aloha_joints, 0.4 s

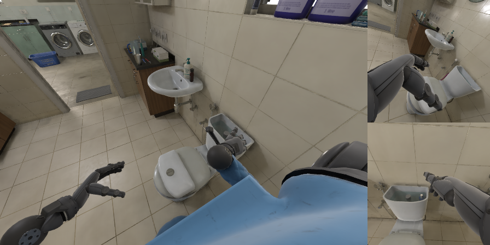R joints -11 16 -17 144 131 115 -68, 322 -361 463, 53 -22 -82, -27 -96 9, 0, tips 67 95 80, 27 81 105, 6 85 111, -16 81 107. L joints -4 28 -12 126 59 -54 41, 382 89 463, -13 -87 -48, -99 9 10, 96, tips 17 13 122, 29 -106 124, 6 -107 125, -18 -107 121. Torso joints 370. Head -28 46. Camera 124 -38 933, 62 -33 -72, -47 -88 0
[-0.067, 0.481, -0.218, 2.207, 1.033, -0.938, 0.719, 1.00, 0.017, 0.013, 0.122, 0.029, -0.106, 0.124, 0.006, -0.107, 0.125, -0.018, -0.107, 0.121, -0.190, 0.280, -0.291, 2.511, 2.292, 2.011, -1.194, 0.00, 0.067, 0.095, 0.080, 0.027, 0.081, 0.105, 0.006, 0.085, 0.111, -0.016, 0.081, 0.107, 0.370, -0.488, 0.796]

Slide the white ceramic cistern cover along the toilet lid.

[-0.067, 0.481, -0.218, 2.205, 1.034, -0.937, 0.718, 1.00, 0.017, 0.013, 0.122, 0.029, -0.106, 0.124, 0.006, -0.107, 0.125, -0.018, -0.107, 0.121, -0.171, 0.226, -0.283, 2.449, 2.266, 1.893, -1.293, 0.00, 0.067, 0.094, 0.080, 0.027, 0.081, 0.105, 0.006, 0.084, 0.110, -0.016, 0.078, 0.106, 0.371, -0.487, 0.797]
